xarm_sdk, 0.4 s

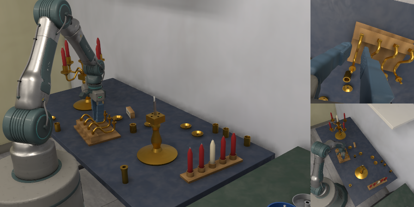R 440 263 115, -5 1 -100, 20 98 0, 26. Base. Camera -338 -1149 841, 58 72 -39, 77 -64 -5
arm.set_servo_cartesian([439.6, 263.0, 115.2, -179.9, -3.1, 168.7])
arm.set_gripper_position(248)
base.move(0.0, 0.0, 0.0)

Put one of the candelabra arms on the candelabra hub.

arm.set_servo_cartesian([438.3, 262.4, 105.5, -179.9, -3.1, 168.7])
base.move(0.0, -0.2, 0.0)
